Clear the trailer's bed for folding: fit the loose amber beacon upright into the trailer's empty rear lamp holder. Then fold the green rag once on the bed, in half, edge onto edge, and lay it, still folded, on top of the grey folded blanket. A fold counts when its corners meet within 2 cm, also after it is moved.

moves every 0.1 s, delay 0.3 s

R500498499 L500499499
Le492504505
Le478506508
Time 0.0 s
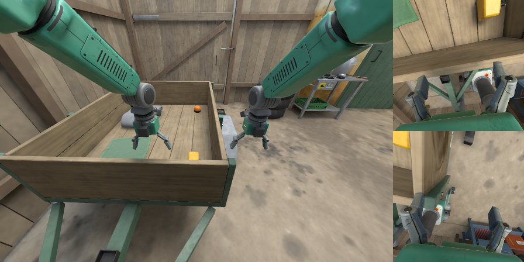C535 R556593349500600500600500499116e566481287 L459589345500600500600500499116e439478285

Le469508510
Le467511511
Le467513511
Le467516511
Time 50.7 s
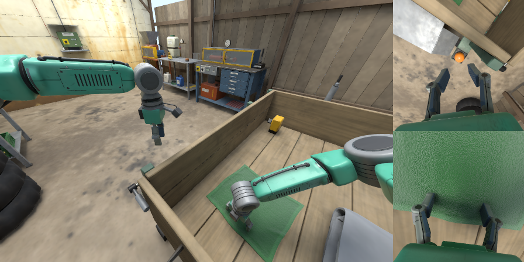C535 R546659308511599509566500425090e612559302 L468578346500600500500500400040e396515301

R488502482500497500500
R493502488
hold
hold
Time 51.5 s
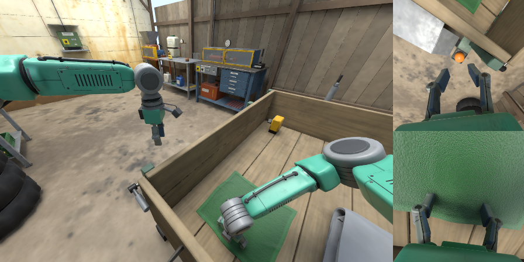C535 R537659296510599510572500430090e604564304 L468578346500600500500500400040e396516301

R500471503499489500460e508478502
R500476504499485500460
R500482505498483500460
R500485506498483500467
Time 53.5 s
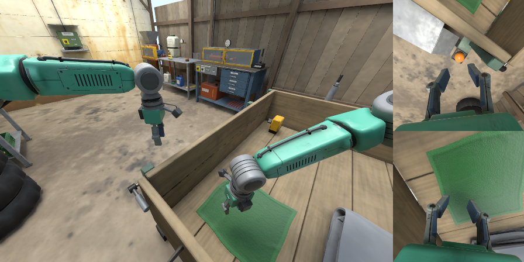C535 R536627306500600504594498533040e610532304 L468578346500600499500499400040e396515301

R500487505499484500500e501494498
R500488504499485500500e502495498
R500489503499487500500e500497499
R500492502499491500500
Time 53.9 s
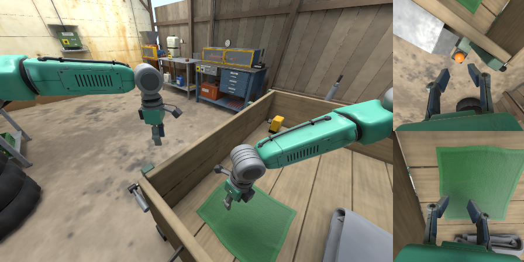C535 R536621309500600501583500556040e610528303 L468578346500600499500499400040e396515301

R499495501499494500500
R500497500
hold
R500498499
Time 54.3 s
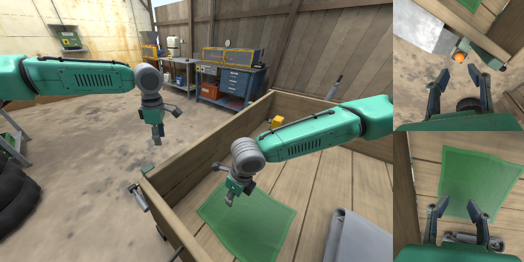C535 R536618310499600500572501570040e611526302 L468578346500600500500500400040e396515301

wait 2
R500499499
R501500499
R501501499
R501500499
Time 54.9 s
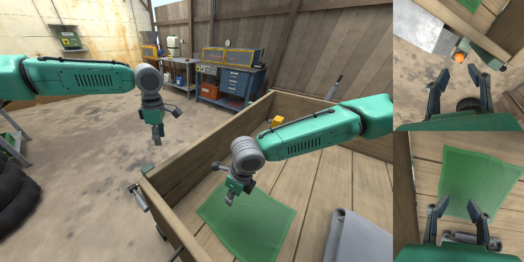C535 R536617310500600499571501571040e611525302 L468578346500600499500499400040e396516301

hold
hold
B500500499
B501502492
B502504482
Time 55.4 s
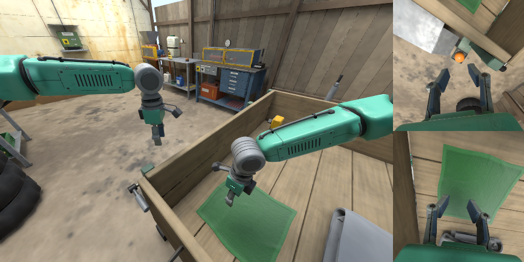C535 R536618310500600499571501571040e611526302 L468578346500600499500499400040e396516301

R500499499 B504507470
B505510459
B507512449
B508514440
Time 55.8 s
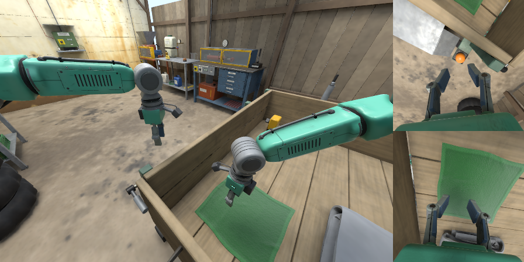C535 R536618310499600499571501571040e611526302 L468578346500600500500500400040e396516301

B509515433
B509516427
B510517424
B510517422
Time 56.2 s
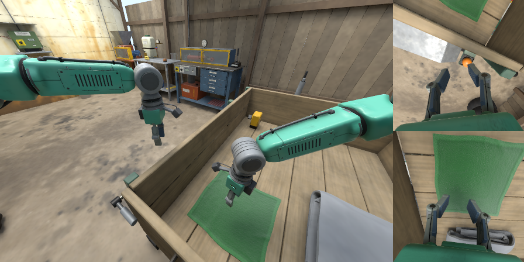C535 R536618310499600499571501571040e611526302 L468578346500600499500499400040e396516301

B511517421
B511517422
B510517426
B509516431
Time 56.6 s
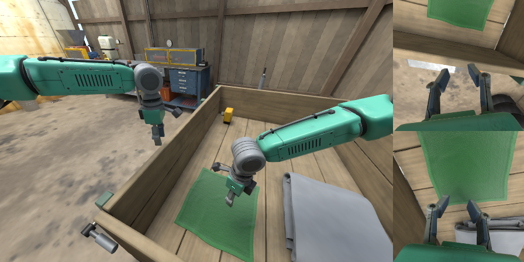C535 R536618310499600499571501571040e611526302 L468578346500600499500499400040e396516301

B508514438
B507512445
B505510455
B504508466
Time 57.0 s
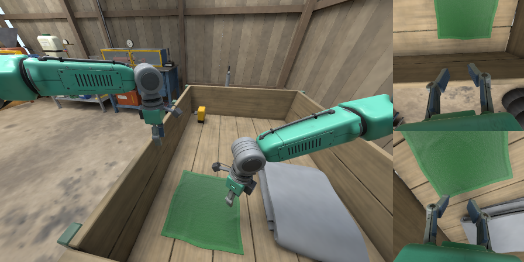C535 R536618310499600499571501571040e612526302 L468578346500600499500499400040e396515301

B503505477
B501502489
hold
hold
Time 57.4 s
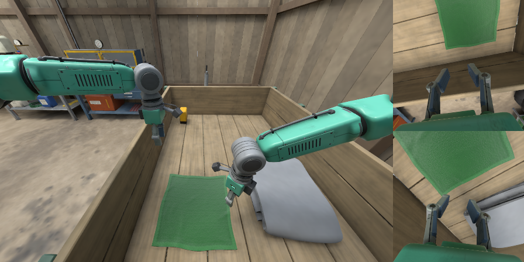C535 R536618310499600499571501571040e612526302 L468578346500600499500499400040e396515301

hold
hold
Le503497500
Le507484497
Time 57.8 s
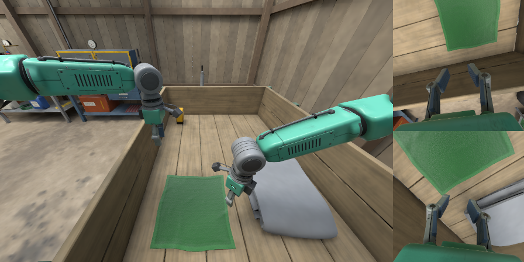C535 R536618310500600499571501571040e612526302 L468578346500600500500500400040e396515301

Le511473494
Le515468492
Le517469492
L500498499e519470491
